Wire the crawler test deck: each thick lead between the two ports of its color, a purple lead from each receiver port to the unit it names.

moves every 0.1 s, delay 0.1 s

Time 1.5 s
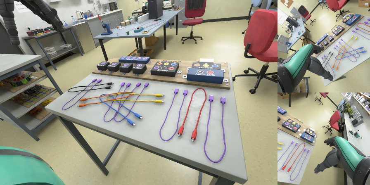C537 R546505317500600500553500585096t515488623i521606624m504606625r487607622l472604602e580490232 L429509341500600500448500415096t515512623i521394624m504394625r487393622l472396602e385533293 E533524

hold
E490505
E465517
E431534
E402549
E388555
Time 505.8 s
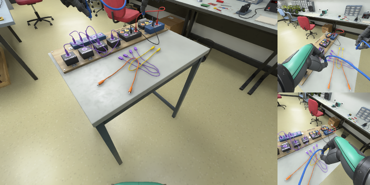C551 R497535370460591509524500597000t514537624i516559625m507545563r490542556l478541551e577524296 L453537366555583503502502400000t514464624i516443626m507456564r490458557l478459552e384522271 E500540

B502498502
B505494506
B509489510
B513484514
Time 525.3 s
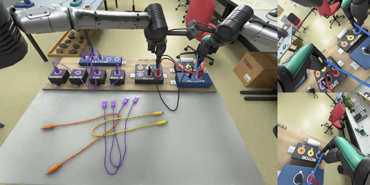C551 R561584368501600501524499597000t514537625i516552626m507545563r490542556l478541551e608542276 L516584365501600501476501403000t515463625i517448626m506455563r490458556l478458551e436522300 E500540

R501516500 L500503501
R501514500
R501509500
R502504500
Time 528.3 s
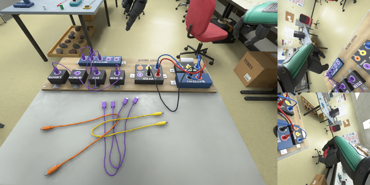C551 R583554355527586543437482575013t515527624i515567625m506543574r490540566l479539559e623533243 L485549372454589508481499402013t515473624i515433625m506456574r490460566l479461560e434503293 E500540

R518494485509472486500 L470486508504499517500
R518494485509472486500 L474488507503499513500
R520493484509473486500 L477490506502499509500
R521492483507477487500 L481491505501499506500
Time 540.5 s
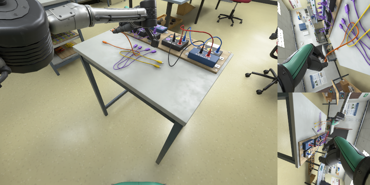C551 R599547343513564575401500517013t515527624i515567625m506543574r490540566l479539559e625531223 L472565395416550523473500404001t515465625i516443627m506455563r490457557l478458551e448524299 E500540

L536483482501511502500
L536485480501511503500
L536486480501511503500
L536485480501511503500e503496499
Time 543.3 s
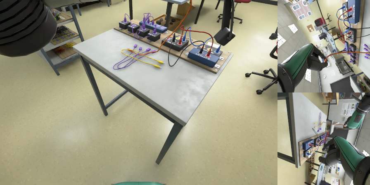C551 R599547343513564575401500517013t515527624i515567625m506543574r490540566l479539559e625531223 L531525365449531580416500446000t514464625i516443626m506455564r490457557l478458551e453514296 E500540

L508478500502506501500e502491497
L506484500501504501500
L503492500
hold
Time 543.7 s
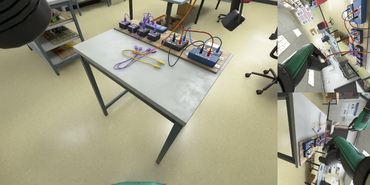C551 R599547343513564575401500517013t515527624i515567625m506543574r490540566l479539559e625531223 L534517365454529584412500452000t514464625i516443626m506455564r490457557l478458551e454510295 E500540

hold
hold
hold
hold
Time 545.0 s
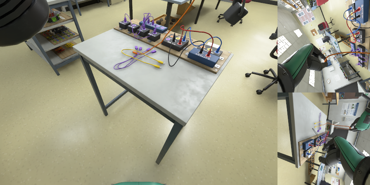C551 R599547343513564575401500517013t515527624i515567625m506543574r490540566l479539559e625531223 L534513365455528585412500453000t514464625i516443626m506455564r490457557l478458551e453508294 E500540

L497478501501503500500e495489496
L496479503500503500500
L494480504501503500500
L492480506501503500500
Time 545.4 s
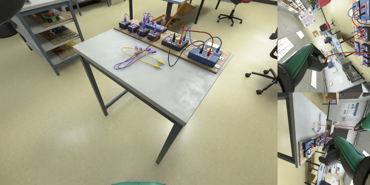C551 R599547343513564575401500517013t515527624i515567625m506543574r490540566l479539559e625531223 L533506366458527587410500456000t514464624i516443626m506455564r490457557l478458551e451503293 E500540

L491480507500503500500
L490481508500503500500
L490483507500503500500
L491486507500503500500
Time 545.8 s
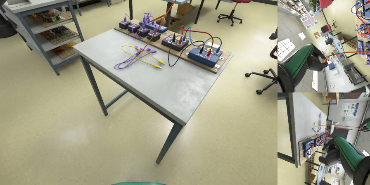C551 R599547343513564575401500517013t515527624i515567625m506543574r490540566l479539559e625531223 L530497369462526589408500460000t514464624i516443626m506455564r490457557l478458551e449501292 E500540

L493489505
hold
hold
hold
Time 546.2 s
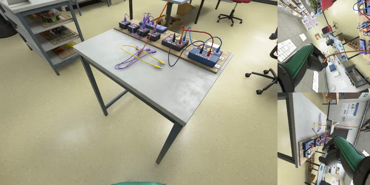C551 R599547343513564575401500517013t515527624i515567625m506543574r490540566l479539559e625531223 L527493371464526590407501463000t514464624i516443626m506455564r490457557l478458551e446501292 E500540

hold
hold
hold
L500499500
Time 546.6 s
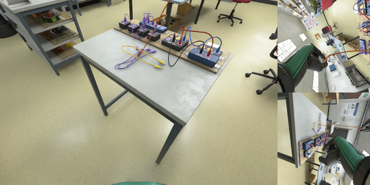C551 R599547343513564575401500517013t515527624i515567625m506543574r490540566l479539559e625531223 L527493371464526590407500463000t514464624i516443626m506455564r490457557l478458551e446501292 E500540

hold
hold
hold
hold
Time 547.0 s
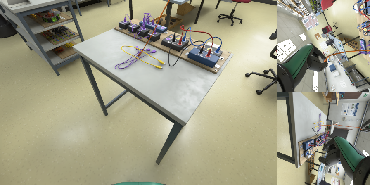C551 R599547343513564575401500517013t515527624i515567625m506543574r490540566l479539559e625531223 L527493371464526590407500463000t514464624i516443626m506455564r490457557l478458551e446501292 E500540

hold
hold
hold
hold
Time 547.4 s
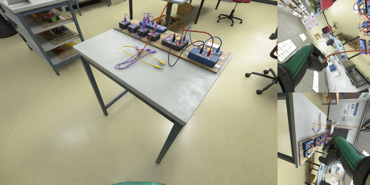C551 R599547343513564575401500517013t515527624i515567625m506543574r490540566l479539559e625531223 L527493371464526590407500463000t514464624i516443626m506455564r490457557l478458551e446501292 E500540

hold
hold
hold
L493498505
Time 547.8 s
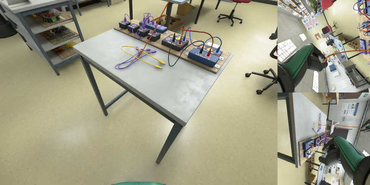C551 R599547343513564575401500517013t515527624i515567625m506543574r490540566l479539559e625531223 L527493371464526590407500463000t514464624i516443626m506455564r490457557l478458551e446501292 E500540

L485496511500501501500
L475493518
L470491523e481501500
L466491526500501500500e480500500
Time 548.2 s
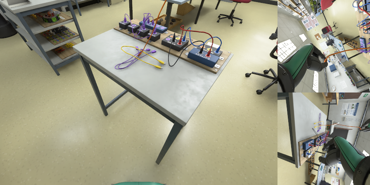C551 R599547343513564575401500517013t515527624i515567625m506543574r490540566l479539559e625531223 L522491375465526590407500464000t514464624i516443626m506455564r490457557l478458551e443501293 E500540

L464491526
L464493525
L464495526
L464497526501500500500
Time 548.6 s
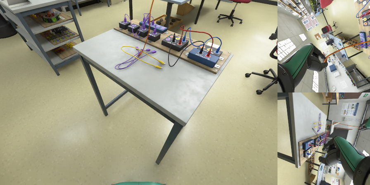C551 R599547343513564575401500517013t515527624i515567625m506543574r490540566l479539559e625531223 L508488385465526590407500464000t514464624i516443626m506455564r490457557l478458551e435502293 E500540

L463498526
L463500524
L463501524501500500500
L463504524e486507500
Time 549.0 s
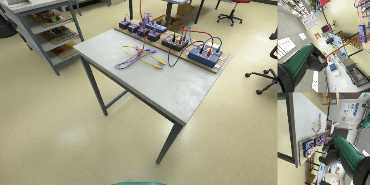C551 R599547343513564575401500517013t515527624i515567625m506543574r490540566l479539559e625531223 L494487395465525590407500464000t514464624i516443626m506455564r490457557l478458551e429505293 E500540

L463505524e487505499
L463508523
L463510522
L464511521500501500500
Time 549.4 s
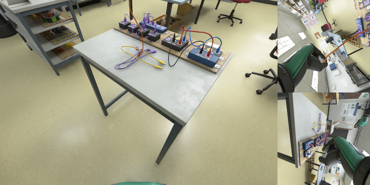C551 R599547343513564575401500517013t515527624i515567625m506543574r490540566l479539559e625531223 L479490405465524591407500464000t514464624i516443626m506455564r490457557l478458551e424508293 E500540

L465511520
L472511517
L479508512
L490504506t501489497i501510497
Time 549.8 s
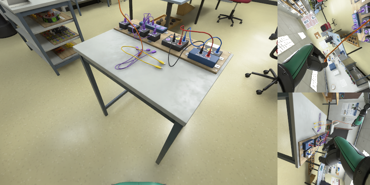C551 R599547343513564575401500517013t515527624i515567625m506543574r490540566l479539559e625531223 L466494412466524591406500465000t514464624i516443626m506455564r490457557l478458551e421512294 E500540

L496501502
hold
hold
hold
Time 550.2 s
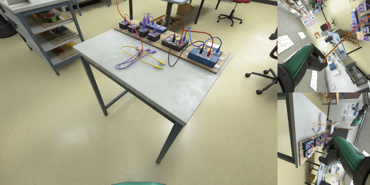C551 R599547343513564575401500517013t515527624i515567625m506543574r490540566l479539559e625531223 L462496414466524591406500465000t514464624i516442627m506455564r490457557l478458551e420513294 E500540

L495500500499499500500
L488500501499498500500
L479501502499496500500
L474502503498496500500
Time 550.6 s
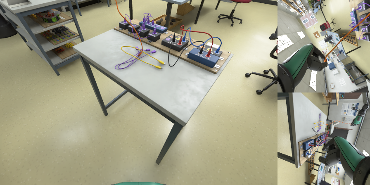C551 R599547343513564575401500517013t515527624i515567625m506543574r490540566l479539559e625531223 L459496415464525590407500463000t514464624i516442627m506455564r490457557l478458551e420513294 E500540

L471503504498495499500
L470504505498495499500
L471506506498495499500
L472508506498496499500e495500499
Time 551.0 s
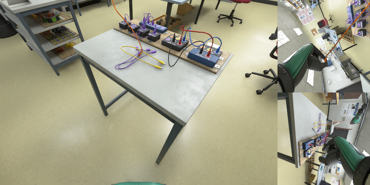C551 R599547343513564575401500517013t515527624i515567625m506543574r490540566l479539559e625531223 L448497416459527587410500457000t514464624i516442627m506455564r490457557l478458551e417513293 E500540

L473510506499496499500e493501498
L473511506499496500500
L473512506499496500500
L474511506499496499500
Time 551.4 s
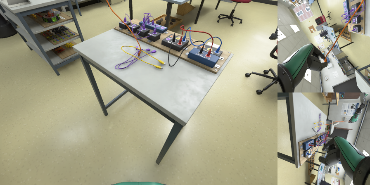C551 R599547343513564575401500517013t515527624i515567625m506543574r490540566l479539559e625531223 L437502418454529584412499452000t514464624i516442627m506455564r490457557l478458551e415514293 E500540

L479510505499497499500
L485507503
L493503501499499500500
hold
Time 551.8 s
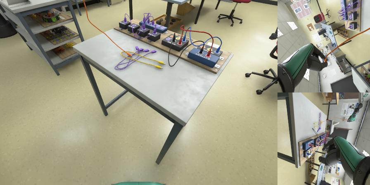C551 R599547343513564575401500517013t515527624i515567625m506543574r490540566l479539559e625531223 L429505420451531582414500449000t514464624i516442627m506455564r490457557l478458551e414516293 E500540

hold
hold
hold
hold
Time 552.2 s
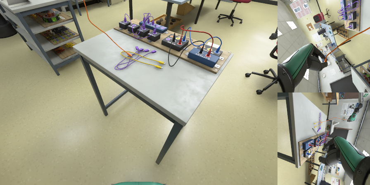C551 R599547343513564575401500517013t515527624i515567625m506543574r490540566l479539559e625531223 L428505420451531581414499449000t514464624i516442627m506455564r490457557l478458551e414516293 E500540

hold
hold
hold
hold
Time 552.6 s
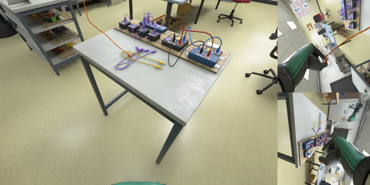C551 R599547343513564575401500517013t515527624i515567625m506543574r490540566l479539559e625531223 L429505420451531581414499449000t514464624i516442627m506455564r490457557l478458551e414516293 E500540

hold
hold
hold
hold
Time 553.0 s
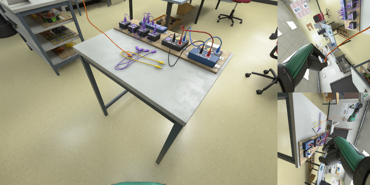C551 R599547343513564575401500517013t515527624i515567625m506543574r490540566l479539559e625531223 L429505420451531581414499449000t514464624i516442627m506455564r490457557l478458551e414516293 E500540

L510495496501501500500
L521489492501502500500
L532484488502504501500
L538482485502504501500
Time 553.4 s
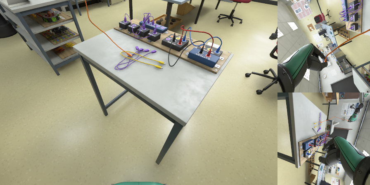C551 R599547343513564575401500517013t515527624i515567625m506543574r490540566l479539559e625531223 L434503418452530582413500450000t514464624i516442627m506455564r490457557l478458551e414515292 E500540

L542481484502505501500
L544480483501505500500e507489500
L545479483501506500500e509486498
L545479483501507500500e511488500
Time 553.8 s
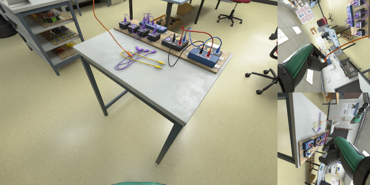C551 R599547343513564575401500517013t515527624i515567625m506543574r490540566l479539559e625531223 L451496412458528586410500456000t514464624i516442627m506455564r490457557l478458551e415513292 E500540

L544482483501507501500e512492501
L544480483501508500500e513491501
L543480481501509500500e513491501
L542478480500509500500e515490500
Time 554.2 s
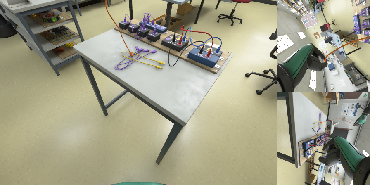C551 R599547343513564575401500517013t515527624i515567625m506543574r490540566l479539559e625530223 L469488406467527591406500466000t514464624i516442627m506455564r490457557l478458551e420508292 E500540

L540476479499509500500e517487499
L539474478499510500500
L537477477498510500500
L536479475497511500500
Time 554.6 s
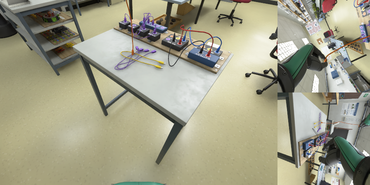C551 R599547343513564575401500517013t515527624i515567625m506543574r490540566l479539559e625531223 L486478398479527594402500478000t514464624i516442627m506455564r490457557l478458551e426503292 E500540

L536485473496511500500
L536490471497511500500
L537495470497511500500
L537498469497512500500
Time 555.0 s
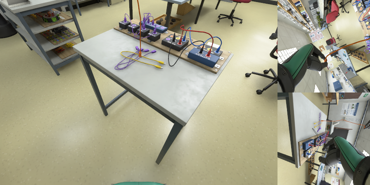C551 R599547343513564575401500517013t515527624i515567625m506543574r490540566l479539559e625531223 L501473387493532595400499493000t514464624i516442627m506455564r490457557l478458551e432500291 E500540

L537499469496512500500e508496499
L537500469496512500500
L537499469496512500500
L537500470496512500500
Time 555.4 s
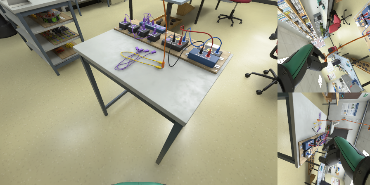C551 R599547343513564575401500517013t515527624i515567625m506543574r490540566l479539559e625531223 L517473375508536593400499509000t514464624i516442627m506455564r490457557l478458551e435499291 E500540

L536501471496512501500
L533502472496511501500
L526505473496509501500
L518508474495508501500
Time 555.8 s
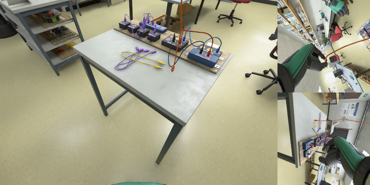C551 R599547343513564575401500517013t515527624i515567625m506543574r490540566l479539559e625531223 L531474364522541588403499525000t514464624i516442627m506455564r490457557l478458551e441499291 E500540

L508512475495506501500t500490497e492502501
L499514476494504501500
L490516476494502502500t500489496i502512496
L485516475494502502500t501487496i502514496m500500499r500500499
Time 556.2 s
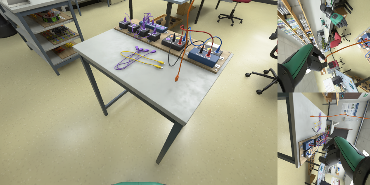C551 R599547343513564575401500517013t515527624i515567625m506543574r490540566l479539559e625531223 L535478353528548583405500532000t513464624i516442627m506455564r490457557l478458551e439500292 E500540

L481516473494501502500t502486495i503515495
L478516471494501502500t503484495i503517494
L477519471495500502500t503482494i503519493
L477523473494500502500t504480493i503520492
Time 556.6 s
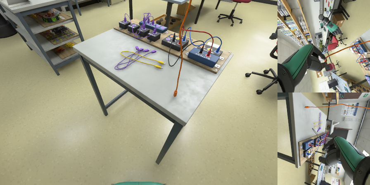C551 R599547343513564575401500517013t515527624i515567625m506543574r490540566l479539559e625531223 L528484344528554579406500533000t512464624i517443627m506455563r490457556l478458551e428503292 E500540

L479530476494500502500e469512496
L480535480493500502500t505481493i503519492e471514496
L481542486493500503500e472517496
L482546492493500503500
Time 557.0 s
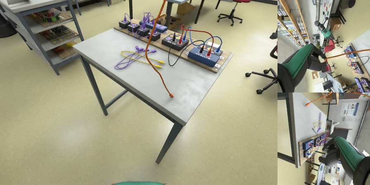C551 R599546343513564575401500517013t515527624i515567625m506543574r490540566l479539559e625530223 L519498332526561574406500533000t510462624i519444627m506455563r490457556l478458551e416508291 E500540

L484550498494500503500t508482493
L484553503494500502500t508484495i501517494
L486553509495500502500t508490497i500512496m500500499
L487554514496500502500t507491498i499510497e484525496
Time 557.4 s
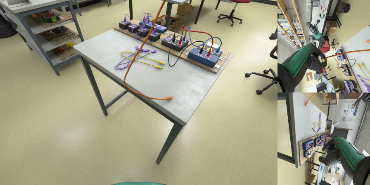C551 R599547343513564575401500517013t515527624i515567625m506543574r490540566l479539559e625531223 L512519332525568569406500533000t512463624i518443627m506455563r490457556l478458551e407518290 E500540

L490551517m501500500
L492547518t503490497m500500501
L494541517499500500500t501490497
L495533515
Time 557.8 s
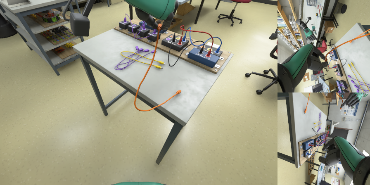C551 R599547343513564575401500517013t515527624i515567625m506543574r490540566l479539559e625531223 L508539338524570567406500533000t517464625i516442627m507455563r490457556l478458551e401528288 E500540

L497519509
L499507503
Lt500490497
hold
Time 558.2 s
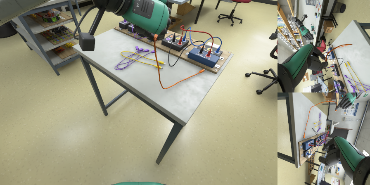C551 R599547343513564575401500517013t515527624i515567625m506543574r490540566l479539559e625531223 L507546341524571567406500533000t517464625i516442627m506455563r490457556l478458551e400533288 E500540

hold
Lt499490497
hold
L500499500
